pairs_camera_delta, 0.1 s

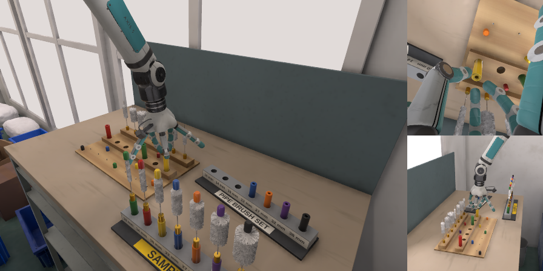R -122 50 779, 10 86 49, -26 -46 85, 28, tips 0 -22 147, 113 -37 129, 13 18 146, -13 18 146, -113 -36 129. Base. Camera 517, 2 -88 -47

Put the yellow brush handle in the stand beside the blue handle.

position x=-1 y=+14 z=+8 rotation rx=+0.2 ry=+0.3 rz=+0.0 grip=-8 thumb thumb_x=+0 thumb_y=+5 thumb_z=+0 index index_x=+0 index_y=+0 index_z=+0 middle middle_x=-2 middle_y=-3 middle_z=+0 ring ring_x=+3 ring_y=-4 ring_z=+0 little little_x=+1 little_y=+0 little_z=+1 | base forward=+0 left=+0 turn_left=+0.0
